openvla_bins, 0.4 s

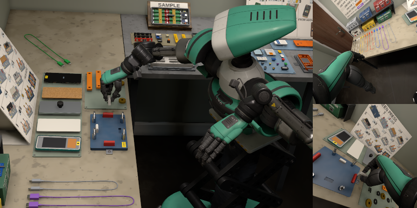R -180 -22 1987, -14 80 58, -99 -7 -14, 0, tips 15 35 125, 16 56 126, 6 45 65, -10 42 58, -22 41 53. L 177 140 1543, -10 80 59, 88 -20 43, 96, tips 15 12 123, 21 -106 124, 4 -106 125, -13 -107 122, -28 -104 102. Base. Camera 1247, 10 -81 -58

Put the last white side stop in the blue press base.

157 175 101 128 128 128 0 128 128 128 128 128 128 128 128 128 128 128 128 128 128 128 128 128 128 128 128 128 255 128 128 128 128 128 128 128 128 128 128 128 128 128 128 128 128 128 128
